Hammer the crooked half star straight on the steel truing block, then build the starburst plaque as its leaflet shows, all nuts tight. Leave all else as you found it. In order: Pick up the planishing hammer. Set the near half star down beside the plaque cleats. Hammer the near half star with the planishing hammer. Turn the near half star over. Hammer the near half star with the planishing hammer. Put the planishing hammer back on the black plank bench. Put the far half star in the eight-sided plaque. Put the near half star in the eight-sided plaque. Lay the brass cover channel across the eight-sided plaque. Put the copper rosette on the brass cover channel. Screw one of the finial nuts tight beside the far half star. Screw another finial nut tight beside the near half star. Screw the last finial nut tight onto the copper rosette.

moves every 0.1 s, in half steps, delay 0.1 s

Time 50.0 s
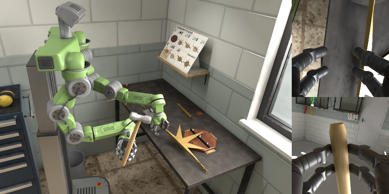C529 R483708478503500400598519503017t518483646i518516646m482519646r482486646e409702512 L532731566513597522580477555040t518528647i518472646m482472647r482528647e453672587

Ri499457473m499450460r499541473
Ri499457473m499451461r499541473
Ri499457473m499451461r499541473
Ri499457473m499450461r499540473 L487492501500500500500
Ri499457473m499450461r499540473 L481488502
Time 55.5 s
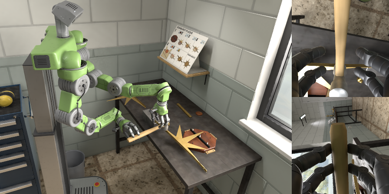C529 R493730544560511421499599513017t519483646i518516646m482518645r482484646e422701528 L529718568496599511440489579048t518532647i518468646m482468647r482532647e460667589

Ri498468484m498460474r498532484 L496538506t500494500m500505500r500495500
Ri498468484m498460474r498532484 L496546506t500494500i500505500m500505500r500495500
Ri498468484m498460474r498532484 L498544505t500494500i500505500m500505500r500495500
Ri498468484m498460474r498532484 L498544505t500494500m500505500r500495500
Ri498468484m498460474r498532484 L496540506t500494500i500504500m500505500r500495500
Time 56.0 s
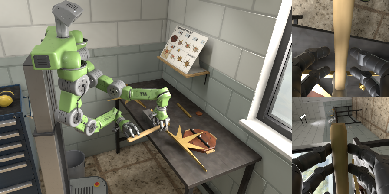C529 R493730544560511421499599513017t519483646i518516646m482518645r482484646e422701528 L529728570496599511440489579029t518521647i518476646m482476647r482524647e460671590

Ri498468484m498460474r498532484 L497522503t500494500i500504500m500505500r500495500
Ri498468484m498460474r498532484 Lt500494500i500504500m500505500r500495500
Ri498468483m498460474r498532483 Lt500494500i500504500m500505500r500495500
Ri498468483m498460474r498532483 Li500504500m500505500r500495500
Ri498468483m498460474r498532483 Lt500499499i500504500m500505500r500495500
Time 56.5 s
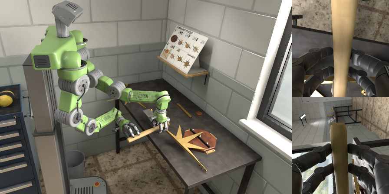C529 R493730544560511421499599513017t519483646i518516646m482518645r482484646e422701528 L529733570496599511440489579015t518513647i518482646m482484647r482517647e459674590

Ri498468483m498460474r498532483 Lt500500499i500504500m500505500r500495500
Ri498468483m498460474r498532483 Li500504500m500504500r500496500
Ri498468483m498460474r498532483 Li500504500r500497500
Ri498467483m498460474r498532483 Li500502500m500501500r500499500
R496490502501500497500i498467483m498460474r498532483 L496484500501500497500t500493497i500507497m500508496r500492496
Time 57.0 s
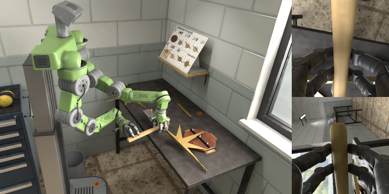C529 R493730544560511421499599513017t519483646i518516646m482518645r482484646e422701528 L529733570496599511440489579010t518513647i518487646m482489647r482511647e459674590

R496464500503500492500i498468483m498460474r498532483 L493442499507502486500t500487494i500516492m500517491r500483491
R493440499506500484500i498468484m498460475r498532484 L491402495512502477500t500482491i500522488m500523487r500477487
R491428499507500482500i498468484m498460475r498532483 L490374491514502472500t500485493i500519490m500523488r500480489
R491428499507502482500i498468484m499461475r498533483 L486364488514502472500
R496428502507502480500i498468484m499462475r498534482 L486366488514500472500t500489495i500516492m500520490r500483491
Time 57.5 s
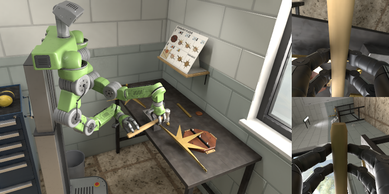C529 R493718544561508421509598517017t520483646i518516646m482516645r482483647e421699526 L528714570512597519440492580000t518507644i518494643m482493644r482504643e453674589

R499428503507502480500i498468484m499463476r498535482 L489368489516500471500t500490496i500515493m500519491r500484492
R502428504506502482500i498468484m499464477r498536481 L487376490517502473500t500491496i500513494m500517491r500485493
R502428504506502484500i499467484m499465477r499537481 L485374489515502474500t500492497i500512495m500516492r500487494
R502428504506502484500i499467483m499465477r499537480 L482374488515500474500t500494497i500509495m500514493r500489494
R502434504503502486500i499467483m499466478r499538480 L482386488514500477500t500495498i500507497m500511495r500491496
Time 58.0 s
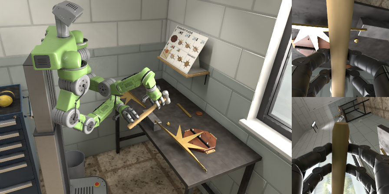C529 R493699544560504420526593525017t520484646i518517646m482514644r482480647e421696525 L526683568536588531440497580000t518507645i518493644m482493645r482504644e446666584

R500460504 L485428491509500485500t500497498i500505497m500509496r500494497
R499486503497500499500 L491470495t500498499i500504498m500508497r500495498e491480499
R499500503t498527486i499466483m499467479r499539480 L497490497499500498500i500504498m500507497r500496498
Lr500495498
hold
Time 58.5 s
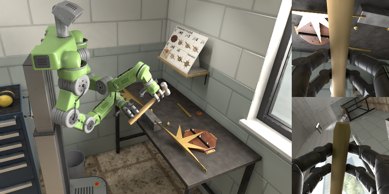C529 R494692544560502420533590527017t520484646i518517646m482513644r482480647e421695526 L525672567543583535440498580000t518508645i518493644m482493646r482505645e444662581

R497516503495500509500 L489500494t500498499i500503499m500505498r500497498
R497562503489498520500 L470514480t500499500i500501500m500501500r500499500
R497620503481496536500i499465482m500468480r499540479 L460522472t500501500i500499500m500499500r500501500
R496682502472494556500t498525486m500471481r500543477 L469510478t500500499i500500499m500499500r500501500e476496499
R496696500471494560500t498523487i500460479m500477486r500549475e512528523 L488508492497500503500t500499498i500504497m500499499r500501499
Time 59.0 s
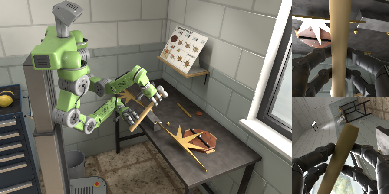C529 R494709545560505420520596521020t520487645i518523648m482505641r482468649e421697526 L521678564543583536440497580016t518514647i518483648m482490647r482508646e441665581

R497626497482496540500t498521489i500455478m500484491r500558473 L509540505488500518500t500496497i500507496m500503497r500497497
R500540500496498517500t498522488i500454474m500481489r500557468 L527594517480498535500t500505500i500496499m500499497r500502498
Rt500527486i500465481m500460477r500531483 L537638526473496549500t500513501i500487501m500488500r500513501
L539648525472496551500t500517502i500482502m500482501r500519502
L534638524472496547500t500514501i500485501m500485501r500516501
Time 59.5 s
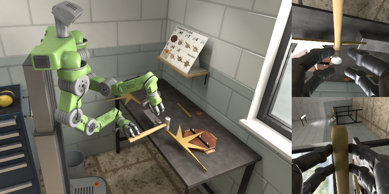C529 R494730545560511421499599513017t518484646i518517647m482519645r482485646e422700529 L525699566518595523439492579025t518521646i518480646m482480646r482518646e448666584

L524610520477498538500r500511500
L510560513484498520500
hold
R496496500499500498500 L496500502497500499500
hold
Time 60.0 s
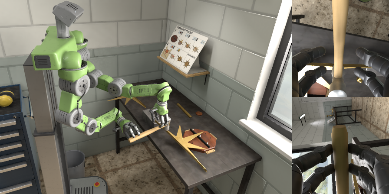C529 R494730545560511421499599513017t518484646i518517647m482518645r482485646e422700529 L529718569496599511440489579048t518532647i518468646m482469647r482532646e460668589

hold
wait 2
L498500501
hold
Ri500464480m500462478r500533482
hold
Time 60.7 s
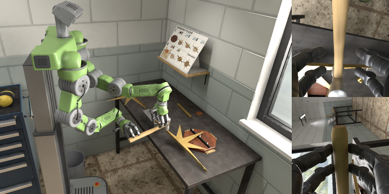C529 R494730544560511421499599513017t518484646i518517647m482518645r482485646e422700529 L529718569496599511440489579048t518532647i518468646m482469647r482532646e460668589

hold
L499518503t500496500i500504500m500504500r500497500
L500538504t500495500i500505500m500505500r500495500
L501548506t500495500m500505500
L502546506t500494500i500505500m500505500r500495500
L502546506t500494500i500505500m500505500r500496500
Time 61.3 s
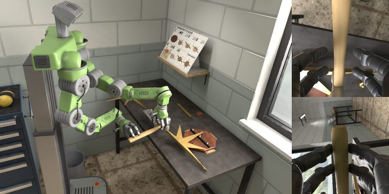C529 R494730544560511421499599513017t518484646i518517647m482518645r482485646e422700529 L530725569496599511440489579039t518527647i518472646m482473647r482528646e460671589

L502542504t500494500i500505500m500505500r500496500
L499526503t500494500i500505500m500505500r500496500
Lt500494500i500504500m500505500r500496500
Lt500494500i500504500m500505500r500496500
Lt500494500i500504500m500505500r500496500
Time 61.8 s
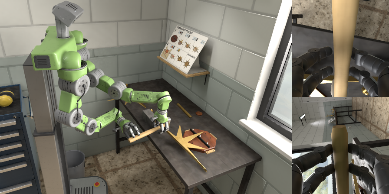C529 R494730544560511421499599513017t518484646i518517647m482518645r482485646e422700529 L531733570496599511440489579021t518516647i518480646m482481647r482522646e461674590

Lt500495500i500504500m500505500r500496500
Lt500496500i500504500m500505500r500496500
Lt500499500i500504500m500505500r500496500
Li500505500r500496500
Ri500464479m500461478 Li500505500r500496500
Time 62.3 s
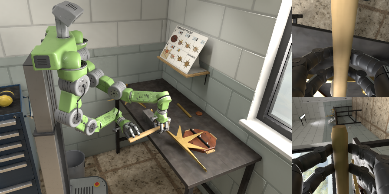C529 R494730544560511421499599513017t518484646i518517647m482518645r482485646e422700529 L531733570496599511440489579010t518512647i518486646m482488647r482516646e460674590

R496494502 L498490501501500497500r500496500
R494470501503500492500 L495450498506502489500t500498499i500501500m500502499r500499500
R491444499506500484500m500462479 L489406496513502479500t500494498i500505498m500507497r500496498
R489430500508502479500 L486380493515502474500t500497499i500502500m500502499r500498500
R489426500508502479500 L483372492514502472500t500496498i500505498m500506498r500497499
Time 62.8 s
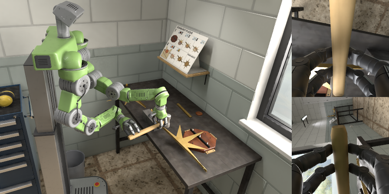C529 R494725544560510421503599514017t518484646i518517647m482519646r482485646e422699527 L531725570504599515440490579008t518512647i518488647m482488647r482512646e457675589

R492428501508502479500 L483374492514502472500t500492496i500509496m500511495r500492497
R497428503507502480500 L485374491517502473500t500490495i500514494m500516493r500489495
R500428504507502482500 L485374491517500473500
R502426504506502482500 L483374490515500474500t500489496i500514494m500517492r500488495
R502426504506502482500i500463479m500465480r500536480 L480374489514502472500t500489496i500514493m500517492r500488495
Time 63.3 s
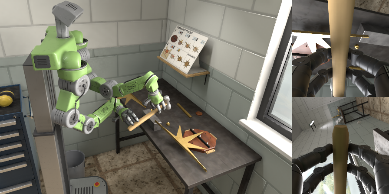C529 R493704544560505421522595523017t519484646i518517647m482516645r482483646e420696525 L528691569530591528440495580003t518510646i518491646m482490646r482509645e449670585

R500430504506502484500 L477380488515502474500m500515493r500489495
R500456504502502490500 L481420491510500483500t500493497i500510495m500511495r500493497
Rm500468482 L489464496t500495498i500507497m500508496r500497498
Lt500497499i500504499m500506498r500499500
Lt500498499i500503499m500504498r500501500
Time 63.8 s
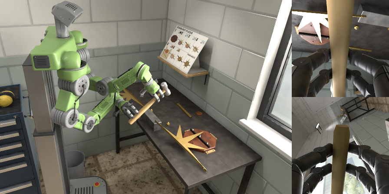C529 R493692544560502420533590527017t520484646i518517647m482514645r482480647e421694526 L525672567544583535440498580000t518508646i518493645m482493645r482506644e445663581

R499508503494500507500 L492494497t500498499i500502499m500503499
R496552502491498519500 L473506483t500499499i500501499m500501499
R496608502484498533500 L457518471t500500499i500501499m500500499
R496672502474496552500i500462478m500472484r500541478e508522514 L463512474t500500499i500501499m500500499r500500499e473500498
R496704502470494563500t498523488i500459477m500478488r500547476 L485504489496500502500t500499499i500504497m500500499r500501499
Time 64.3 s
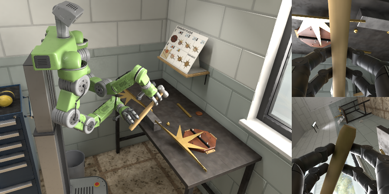C529 R493707545560505420522595522019t520486645i518522648m482506642r482470649e421696526 L521677564543583535440497580014t518514647i518484648m482489647r482510645e442666580

R497644499t498521489m500487493r500556473 L506534504489500515500t500496498i500508496m500502498
R500554500493498520500i500452471r500557470 L525588518483498531500t500503499i500499498m500501497r500499498
Rt500527486i500464479m500461479r500532482 L536634524476496545500t500510500i500489501m500490500r500511501
Rm500460477 L539648525472496551500t500515501i500483501m500484501r500517502
L534642524473496549500t500515501i500483501m500484501r500517502
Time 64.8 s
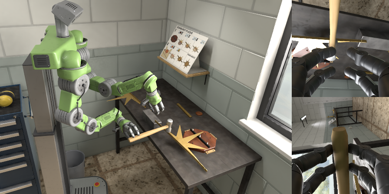C529 R494730545560510420500599513017t518484646i518517646m482519647r482486645e423700529 L524693565525593526440494580016t518517646i518485645m482485646r482515645e448667584

L527618523476496541500m500489500
L513570516483498522500m500494500r500506500
L501526508
L496502502
L496498500497500499500
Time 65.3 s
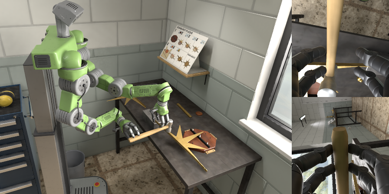C529 R494730544559511420499599513017t518484646i518517646m482519647r482485645e423700529 L530718569496599511440489579047t518532647i518469646m482469646r482532647e461669589

L496498502498500501500
hold
hold
L501518497500504500500t500497500i500503500m500503500r500497500
L505538496500508500500t500494500i500505500m500505500r500495500
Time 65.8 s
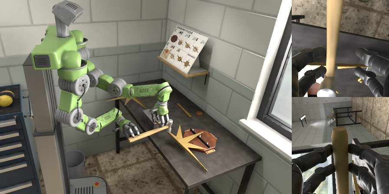C529 R494730544559511420499599513017t518484646i518517646m482519647r482485645e423700529 L530718569496599510440489579047t518532647i518469646m482469646r482532647e461669589

L508548494500508500500r500495500
L508548494500508500500t500494500i500505500m500505500r500495500
L507546495500508500500t500494500i500505500m500505500r500495500
L507542495499508498500t500494500i500505500m500505500r500495500
L504526498t500494500i500505500m500505500r500495500
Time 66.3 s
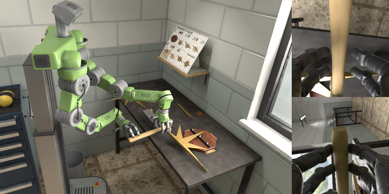C529 R494730544559511420499599513017t518484646i518517646m482519647r482485645e423700529 L532730568495599511446488583032t518523647i518475646m482475646r482525647e463670588

Lt500494500i500505500m500505500r500495500
Lt500494500i500505500m500505500r500495500
L496498502t500494500i500505500m500505500r500495500
Lt500495500i500505500m500505500r500495500
Rt501526487m500460476 Lt500499500i500505500m500505500r500495500
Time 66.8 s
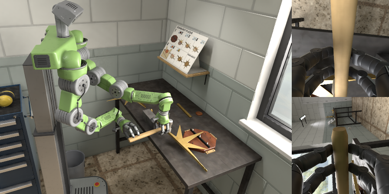C529 R493730544559511420499599513017t518484646i518517646m482519647r482485646e423700529 L533734567497599511448489584014t518513647i518483646m482483646r482517647e463671588

Li500505500m500505500r500495500
Li500504500m500504500r500495500
Lt500492497i500506497m500506497r500493497
R496492502 L496490502501500497500t500486494i500514493m500514493r500486493
R494470501503498492500 L492450501506500489500t500482491i500519489m500520489r500481489
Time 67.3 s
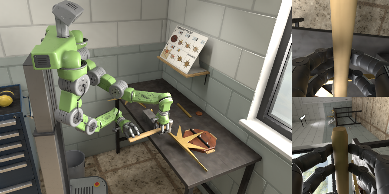C529 R494730544559511420499599513017t519484646i518517646m482519647r482485646e423700529 L533734567497599511448489584003t518510646i518491645m482492645r482508645e463671588

R491444499506500484500 L487404499510498478500t500488494i500512494m500512494r500489494
R488430498507500480500 L485372496512498471500t500489495i500511495r500490495
R488428498507500480500 L481370495514496472500t500490496r500490496
R492428501507500480500 L481370495514496472500m500512495
R496428502507500480500 L481370495514496472500t500491496m500511495r500491496
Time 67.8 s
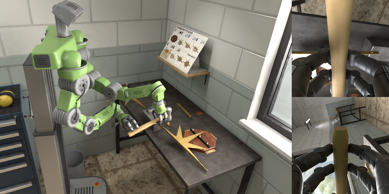C529 R492717544560508420510598518017t519484646i518517646m482517646r482484646e421697526 L531713568514597519445492583000t518506645i518494643m482494644r482505643e454674587

R499428503507502482500t499526487m500463477r500535481 L480372493514496472500t500492497i500509497m500510496r500493497
R502428504506502482500 L478370494514496472500t500494498i500507498m500507497r500495498
R502426504506502482500m500465479 L475370493514496472500t500496498i500505498m500505498r500497499
R502430504504502485500 L475380491512496473500t500498499i500503499m500503499r500500499
R500454504 L480418493510498483500t500499499i500501499m500501499r500502500
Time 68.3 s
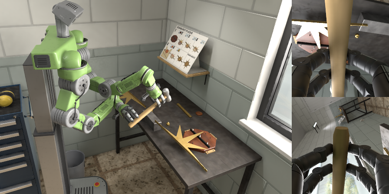C529 R493697544560504420529592526017t519484646i518517646m482514645r482481646e420694525 L527679567539586532441497580000t518507646i518493645m482492645r482505644e447667582

R499482503497500499500m500467480r500538480 Lt500499500i500500499m500500499r500503501
R501496502496500502500 L495488498t501500500m500500499r500503502
L497490497499500498500i500501499m500502499r500501500
R499500503 Lt500498499i500503499r500499499
Lt500497499i500506498m500506498r500498499
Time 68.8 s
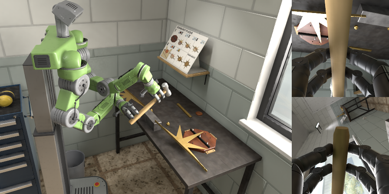C529 R493693544560502420532591527017t519484646i518517646m482514645r482481646e421694525 L526673567543583535440497580005t519509647i518489646m482488646r482509645e446664580

R496508502498500505500 L489492496i500506498m500506498
R496550502492498517500 L473506483t500499499i500502499m500502499r500499500
R499608503484498533500m500468481 L460518472t500501500i500499500m500499500r500501500
R499672503474496552500m500471483 L466512476t500501500i500499499m500498500r500502500
R498702501472494562500t498523488i500459478m500477487r500547477e505524511 L485504489496500502500t500499499i500502498m500498500r500502500e492492501
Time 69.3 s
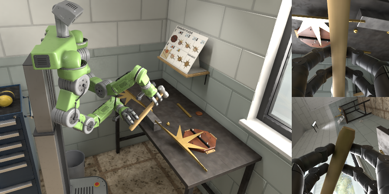C529 R493707544560505420521595522019t520486646i518522647m482506642r482470648e421695525 L521677564543583536440497580018t519514648i518481649m482485647r482512646e443667580

R497644499480496545500t498521489i501457477m501484491r501554474e510520519 L508534503489498515500t500498498i500505497m500502498r500497498e513486514
R500550500496500517500t499523488i501458476m501475487r501548472e506508508 L525594518482498534500t500507499i500495499m500495499r500506500e534500524
R501500502t501526487i501463478m501461478r501533481 L536636524476496545500t500513500i500488501m500489500r500513501e553508532
R498496501 L539650525472496551500t500516500i500484501m500484500r500518501
L534644524473496549500t500513500i500487500m500487500
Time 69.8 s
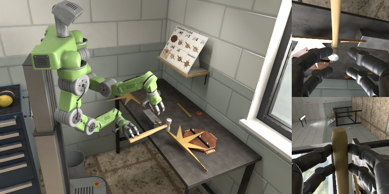C529 R493730544560511420499599513017t518484646i518517646m482518646r482485646e422700529 L525698566520595525439492579029t519522647i518478646m482478647r482521646e448666584

L529622522474496541500i500493500m500493500
L514572513484498524500
L502524506492500506500
hold
hold
